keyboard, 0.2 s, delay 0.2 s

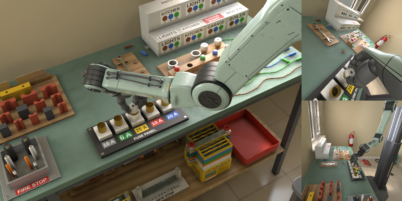R -118 890 848, -1 100 1, 75 0 66, 24, tips 18 34 148, 31 78 150, 8 77 149, -13 51 68. Base. Camera 975, -4 71 70, 100 6 0

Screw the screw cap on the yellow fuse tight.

> d1 e3 x15 thumb 1 0 0
